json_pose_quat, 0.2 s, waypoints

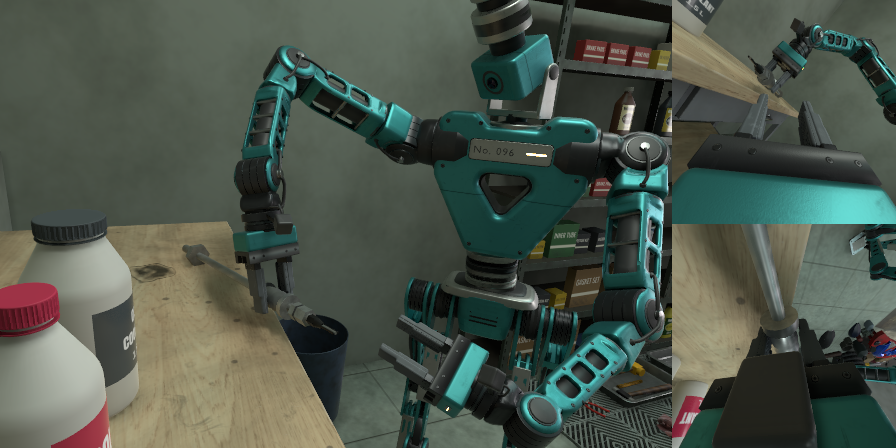R 480 -310 37, 12 25 -96, -90 44 0, 41. L 482 -98 31, -6 -95 30, -83 21 51, 44. Camera 1074 44 377, -88 -37 -28, -40 91 6
{"right": {"position": [0.480, -0.310, 0.037], "rotation": [0.117, -0.522, 0.842, 0.075], "gripper": 0.041}, "left": {"position": [0.482, -0.098, 0.031], "rotation": [0.718, 0.511, -0.303, 0.364], "gripper": 0.044}}

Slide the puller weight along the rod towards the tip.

{"right": {"position": [0.505, -0.324, 0.041], "rotation": [0.117, -0.485, 0.864, 0.066], "gripper": 0.001}, "left": {"position": [0.482, -0.097, 0.032], "rotation": [0.718, 0.510, -0.302, 0.364]}}
